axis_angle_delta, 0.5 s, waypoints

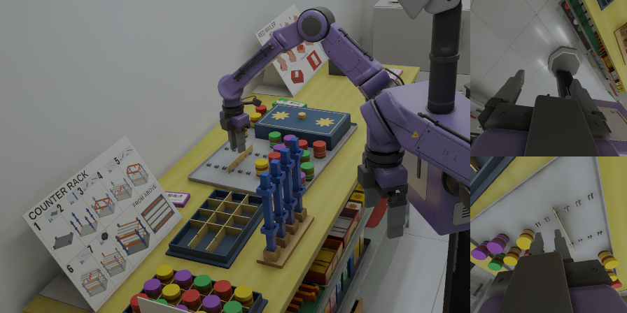R 458 -524 99, 0 1 -100, 48 -88 -1, 25. L 332 302 347, 0 0 -100, -1 -100 0, 94. Base. Camera 739 1169 1035, -14 -86 -49, -97 21 -11

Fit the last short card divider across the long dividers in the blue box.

right position: -3.8 -8.4 -1.2; rotation: -0.02 -0.01 1.00 18.3
left position: 0.0 0.0 0.0; rotation: 0.97 -0.22 -0.01 0.1
base: 0.0 0.0 0.0
